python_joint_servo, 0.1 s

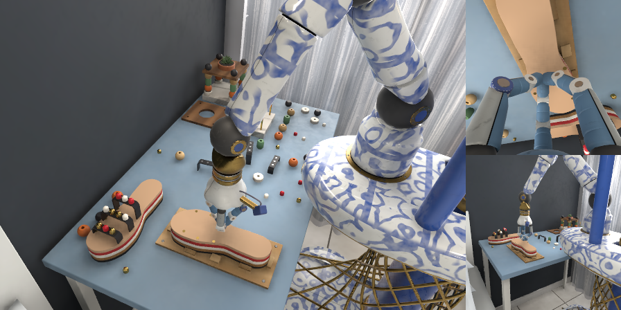R joints -43 34 4 117 -6 29 6, 343 297 869, 1 0 -100, 70 72 1, 0, tips 0 -8 144, 6 2 145, -5 2 145. Torso joints 564. Base. Camera 145 742 1490, 29 -70 -65, -90 -43 6
arm.servo_j([-0.746, 0.588, 0.078, 2.040, -0.100, 0.507, 0.098])
arm.gripper.move(0.000)
arm.move_thumb(0.000, -0.008, 0.144)
arm.move_index(0.006, 0.002, 0.145)
arm.move_middle(-0.005, 0.002, 0.145)
torso.move(0.564)
base.move(0.000, 0.000, 0.000)

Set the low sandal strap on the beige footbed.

arm.servo_j([-0.677, 0.532, 0.077, 2.151, -0.093, 0.448, 0.059])
arm.gripper.move(0.029)
arm.move_thumb(0.000, -0.023, 0.147)
arm.move_index(0.020, 0.011, 0.146)
arm.move_middle(-0.020, 0.011, 0.146)
